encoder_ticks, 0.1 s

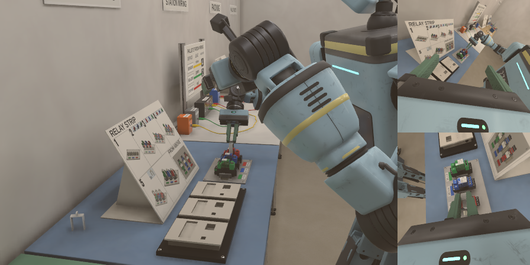R joints -4 64 14 99 -71 80 -76, 355 -432 104, 18 68 -71, 97 -25 0, 13. L joints 64 49 -19 110 -61 76 -11, 417 179 425, 9 -94 -34, -94 -19 29, 110. Torso joints 507. Base. Camera 504 975 542, -2 -96 -28, -100 3 -3
2004,2781,2212,3172,1234,2961,1179,13,2781,2605,1830,3299,1359,2917,1918,110,507,0,0,2048

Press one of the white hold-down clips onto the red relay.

2006,2778,2205,3169,1230,2957,1175,0,2781,2605,1830,3299,1359,2917,1918,110,507,0,0,2048
